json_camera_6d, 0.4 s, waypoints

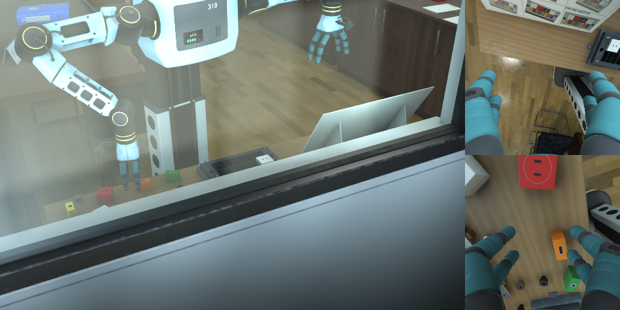R -310 71 1666, 3 86 51, -15 -50 86, 67, tips 19 -41 131, 19 42 132, -19 42 132, -19 -41 131. L 320 -339 1798, 3 86 51, -81 31 -50, 112, tips 19 66 131, 19 -66 131, -19 -66 131, -19 66 131. Base. Camera 966, -3 -86 -51
{"right": {"position": [-0.310, 0.071, 1.666], "rotation": [-0.988, 0.104, -0.111, -0.148, -0.496, 0.856], "gripper": 0.067, "thumb": [0.019, -0.041, 0.131], "index": [0.019, 0.042, 0.132], "middle": [-0.019, 0.042, 0.132], "ring": [-0.019, -0.041, 0.131]}, "left": {"position": [0.320, -0.339, 1.798], "rotation": [0.587, 0.397, -0.706, -0.809, 0.315, -0.496], "gripper": 0.112, "thumb": [0.019, 0.066, 0.131], "index": [0.019, -0.066, 0.131], "middle": [-0.019, -0.066, 0.131], "ring": [-0.019, 0.066, 0.131]}, "base": [0.000, 0.000, 0.000]}

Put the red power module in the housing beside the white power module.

{"right": {"position": [-0.396, 0.093, 1.656], "rotation": [-0.996, 0.071, -0.060, -0.088, -0.502, 0.861], "gripper": 0.067, "thumb": [0.019, -0.041, 0.131], "index": [0.019, 0.042, 0.132], "middle": [-0.019, 0.042, 0.131], "ring": [-0.019, -0.042, 0.131]}, "left": {"position": [0.320, -0.339, 1.798], "rotation": [0.586, 0.396, -0.707, -0.810, 0.315, -0.495], "gripper": 0.112, "thumb": [0.019, 0.066, 0.131], "index": [0.019, -0.066, 0.131], "middle": [-0.019, -0.066, 0.131], "ring": [-0.019, 0.066, 0.131]}, "base": [0.000, 0.000, 0.000]}
